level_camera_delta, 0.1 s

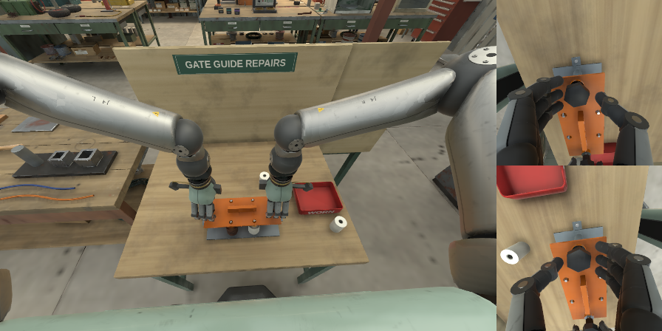R 89 554 290, -1 100 0, -1 0 -100, 51, tips 0 -35 145, 23 33 147, 0 34 147, -23 33 147. L -132 555 282, -1 100 0, 13 0 99, 50, tips 0 35 145, 23 -33 147, 0 -33 147, -23 -33 146. Base. Camera 1523, 0 77 64, 100 0 0

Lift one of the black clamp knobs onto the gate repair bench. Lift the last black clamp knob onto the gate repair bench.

R501500500499554500501t500500500i500500500r500500500 L501500500499553500499t500500500i500500500m500500500r500500500 B500500500
